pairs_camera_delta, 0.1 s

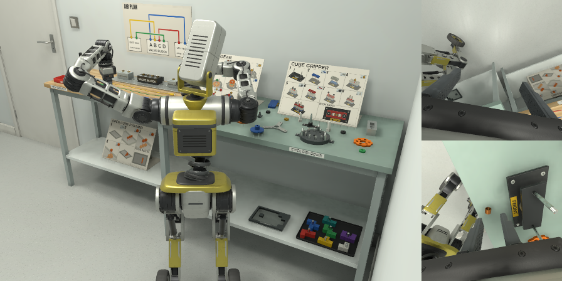R -83 -172 1987, 21 93 30, 52 -37 77, 32. L -494 -243 1834, 0 90 43, -43 -39 82, 110. Base. Camera 778, 0 -90 -43

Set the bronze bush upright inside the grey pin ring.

R: position x=+8 y=+18 z=-4 rotation rx=-2.2 ry=+14.8 rz=+3.6 | L: position x=+0 y=+0 z=+0
